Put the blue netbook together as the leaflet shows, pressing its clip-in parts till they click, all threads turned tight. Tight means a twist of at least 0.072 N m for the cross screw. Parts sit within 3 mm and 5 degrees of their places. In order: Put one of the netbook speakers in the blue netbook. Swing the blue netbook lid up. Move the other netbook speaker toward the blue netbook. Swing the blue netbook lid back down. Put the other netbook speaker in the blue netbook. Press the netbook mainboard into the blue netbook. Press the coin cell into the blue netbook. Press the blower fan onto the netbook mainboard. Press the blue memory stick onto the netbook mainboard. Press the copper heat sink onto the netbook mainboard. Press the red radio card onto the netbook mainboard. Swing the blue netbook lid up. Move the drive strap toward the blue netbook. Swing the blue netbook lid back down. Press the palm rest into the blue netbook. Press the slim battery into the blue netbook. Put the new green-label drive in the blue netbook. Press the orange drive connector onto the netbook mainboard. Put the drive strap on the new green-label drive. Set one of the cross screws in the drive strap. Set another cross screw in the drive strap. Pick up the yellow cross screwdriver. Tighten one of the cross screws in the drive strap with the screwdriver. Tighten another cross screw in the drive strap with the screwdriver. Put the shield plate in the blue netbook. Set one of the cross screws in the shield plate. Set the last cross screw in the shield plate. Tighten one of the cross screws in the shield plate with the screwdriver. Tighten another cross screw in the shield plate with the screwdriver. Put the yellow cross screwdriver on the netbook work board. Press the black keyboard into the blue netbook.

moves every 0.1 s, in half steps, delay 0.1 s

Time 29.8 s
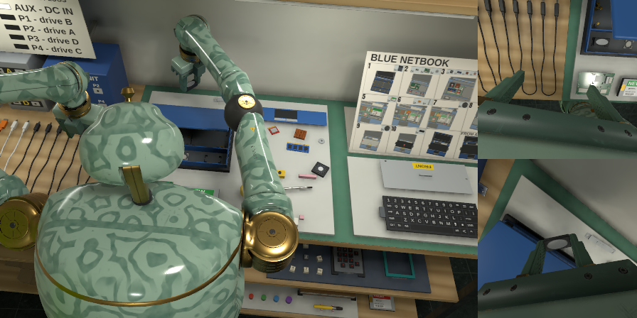C553 R468725487490599510571500570043e507680418 L413712419502600508597500476110e342661394

R501436489500504500500
R502454479499508498500
R508470470500510500500
R510476464498512501500
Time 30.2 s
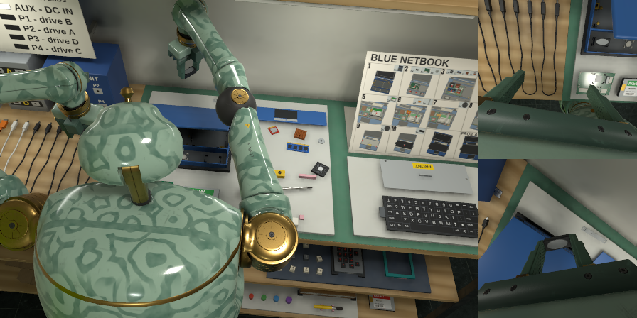C553 R468711484491599511574499568043e509673417 L413712419502600508597500476110e342661394

R512484444498518501500e589484504
R514492424498524501500e603478495
R520498410498530501500
R524498394496536501500
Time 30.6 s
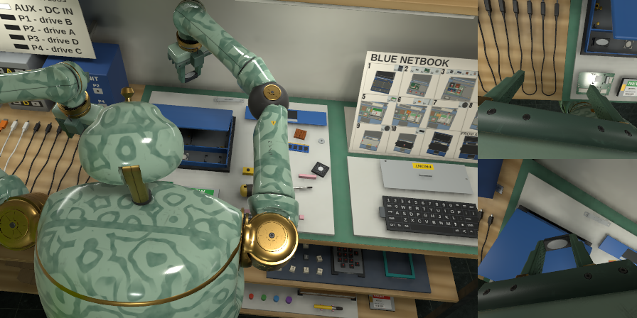C553 R470708474493599512581499558043e524670417 L413712419502600508597500476110e342661394

R524500375496542501500
R527502364496544501500
R528500361496546501500
R527500364496546501500
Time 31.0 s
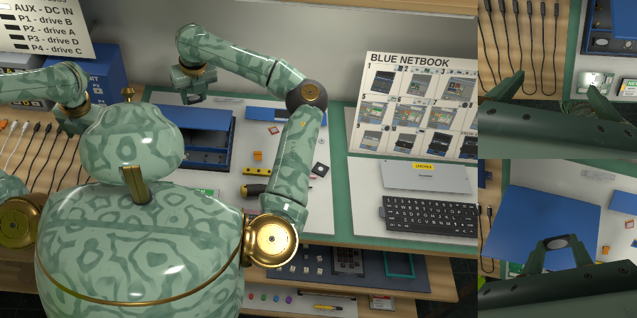C553 R475708450495599515595500533043e543662411 L413712419502600508597500476110e342661394

R526502368496544499500
R523512384496538499500
R519526406496532499500
R513546441496520501500
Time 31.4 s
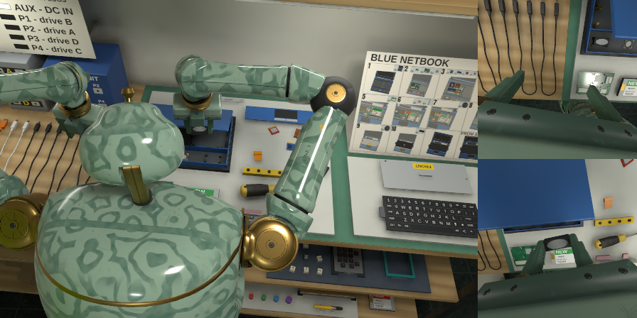C553 R481709421500599515600500499043e553649400 L413712419502600508597500476110e342661394

R506562471498510501500e507526515
R501574489
R499576496
R499576498
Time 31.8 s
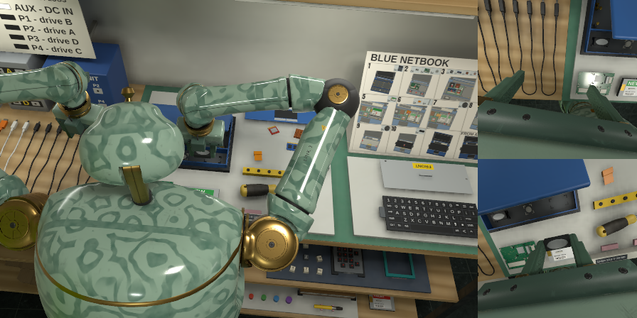C553 R482721416501599513600500492043e553654403 L413712419502600508597500476110e342661394

R500574500
R501572497
R501566497
R499548498
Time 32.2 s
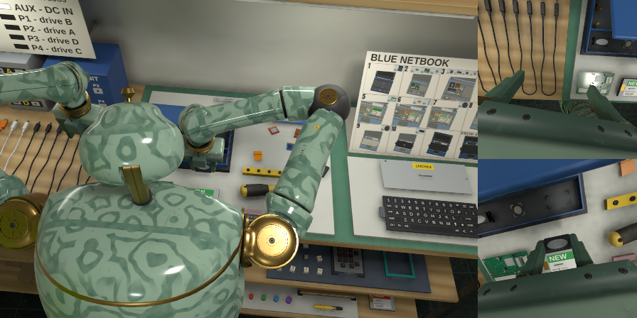C553 R483739416501599513600500492043e551666409 L413712419502600508597500476110e342661394

R499532498e499532511
R499516498e502518506
hold
hold
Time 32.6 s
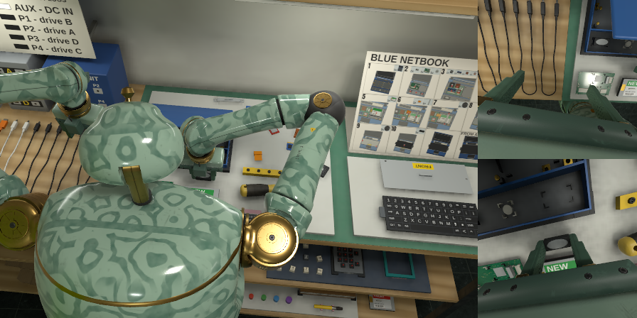C553 R482745416501599513600500492043e551670411 L413712419502600508597500476110e342661394

hold
R502500499
R502504499
R502508499
R500510500
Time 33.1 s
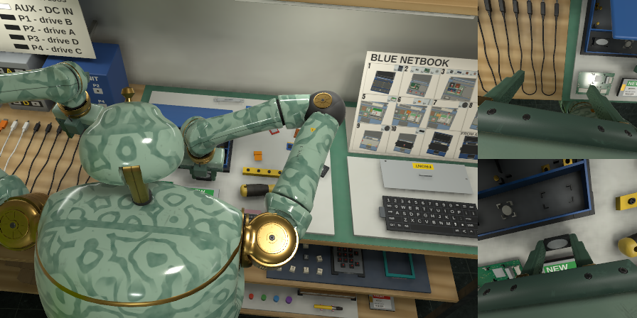C553 R483745416501599513600500492043e551670411 L413712419502600508597500476110e342661394

R500510500
R501510497
R501510497
R502510499
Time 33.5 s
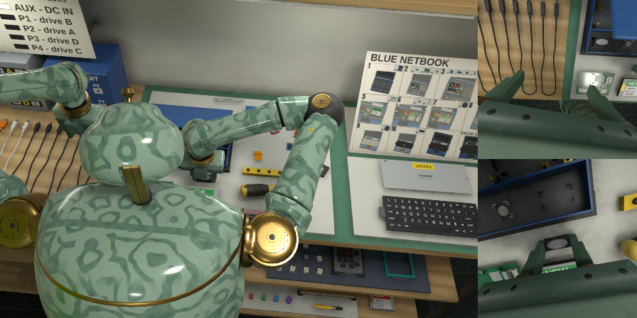C553 R483748416501599514600500492043e551671411 L413712419502600508597500476110e342661394

R500498500
hold
hold
hold
